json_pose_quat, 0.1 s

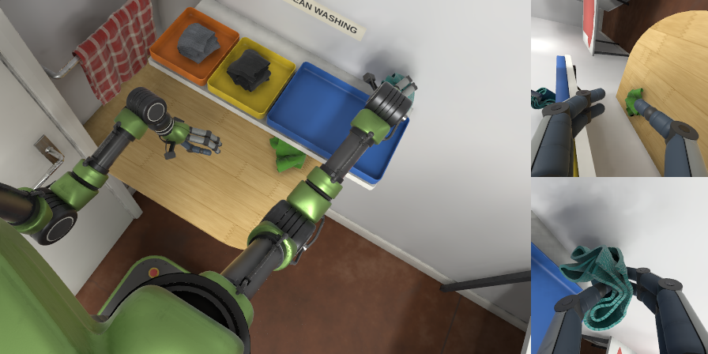R 853 -346 493, 91 -23 -33, 25 -33 91, 7, tips 0 -12 144, 12 12 145, -12 12 146. L 509 32 285, 30 -81 -50, -17 47 -87, 40, tips 0 29 145, 12 -28 147, -12 -28 146. Base. Camera 127 -244 1284, 36 9 -93, 50 -86 11
{"right": {"position": [0.853, -0.346, 0.493], "rotation": [0.406, 0.704, 0.412, 0.411], "gripper": 0.007, "thumb": [0.000, -0.012, 0.144], "index": [0.012, 0.012, 0.145], "middle": [-0.012, 0.012, 0.146]}, "left": {"position": [0.509, 0.032, 0.285], "rotation": [0.087, -0.152, 0.852, -0.493], "gripper": 0.040, "thumb": [0.000, 0.029, 0.145], "index": [0.012, -0.028, 0.147], "middle": [-0.012, -0.028, 0.146]}, "base": [0.000, 0.000, 0.000]}

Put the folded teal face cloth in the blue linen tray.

{"right": {"position": [0.848, -0.345, 0.461], "rotation": [0.386, 0.713, 0.421, 0.406], "gripper": 0.000, "thumb": [0.000, -0.005, 0.141], "index": [0.012, 0.006, 0.143], "middle": [-0.012, 0.005, 0.143]}, "left": {"rotation": [0.087, -0.152, 0.852, -0.494]}}
